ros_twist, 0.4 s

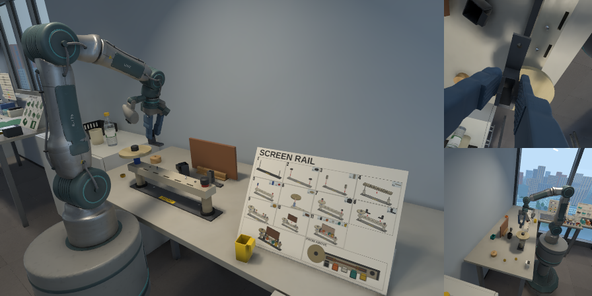R 353 215 251, -6 28 -96, -97 -25 -1, 23. Base. Camera -81 -910 588, 55 77 -34, 80 -60 -7

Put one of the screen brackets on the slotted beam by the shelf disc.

twist: {linear: {x: -0.055, y: -0.062, z: -0.126}, angular: {x: -0.01, y: 0.00, z: -0.04}}
gripper: {position: 0.014}
cmd_vel: {linear: {x: 0.000, y: 0.000}, angular: {z: 0.000}}
